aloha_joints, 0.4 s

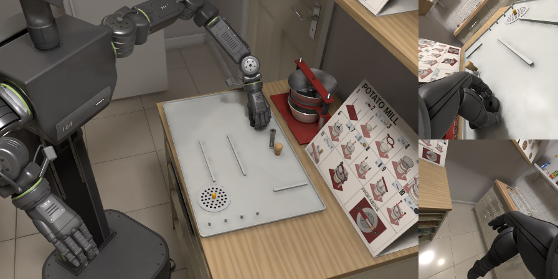R joints 142 87 -119 137 80 -80 51, 401 -299 318, 0 0 -100, 100 0 0, 81, tips 13 -10 103, 18 89 104, 3 90 105, -11 90 102, -24 88 86. L joints 73 90 -111 90 137 -29 -74, 392 482 19, 0 0 -100, -81 58 0, 37, tips 13 -14 105, 17 -64 105, 3 -63 105, -10 -65 102, -23 -66 92. Torso joints 775. Base. Camera 848 -521 1012, -38 60 -70, 84 54 0
[1.267, 1.577, -1.937, 1.572, 2.398, -0.498, -1.291, 0.46, 0.013, -0.014, 0.105, 0.017, -0.064, 0.105, 0.003, -0.063, 0.105, -0.010, -0.065, 0.102, -0.023, -0.066, 0.092, 2.474, 1.517, -2.077, 2.393, 1.395, -1.393, 0.888, 1.00, 0.013, -0.010, 0.103, 0.018, 0.089, 0.104, 0.003, 0.090, 0.105, -0.011, 0.090, 0.102, -0.024, 0.088, 0.086, 0.775, 0.000, 0.000, 0.000]

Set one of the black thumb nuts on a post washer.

[1.265, 1.577, -1.939, 1.573, 2.415, -0.489, -1.309, 0.29, 0.013, -0.021, 0.105, 0.017, -0.056, 0.105, 0.003, -0.056, 0.105, -0.010, -0.055, 0.102, -0.023, -0.058, 0.092, 2.474, 1.517, -2.077, 2.393, 1.395, -1.393, 0.888, 1.00, 0.013, -0.010, 0.103, 0.018, 0.089, 0.104, 0.003, 0.090, 0.105, -0.011, 0.090, 0.102, -0.024, 0.088, 0.086, 0.775, 0.000, 0.000, 0.000]
